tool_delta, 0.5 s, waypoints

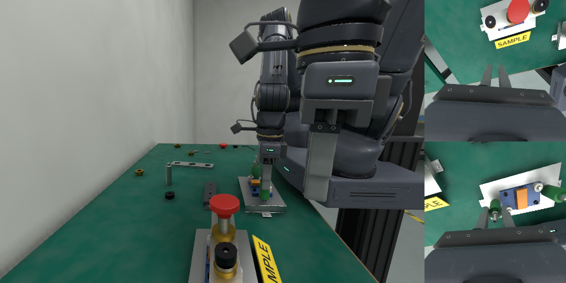R 148 235 510, 0 100 0, 19 0 98, 27. L 115 97 208, 0 100 0, 37 0 93, 15. Base. Camera 314, 0 23 97, 100 -1 0

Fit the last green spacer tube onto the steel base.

R500500508500500500474 L500500500 B500500500
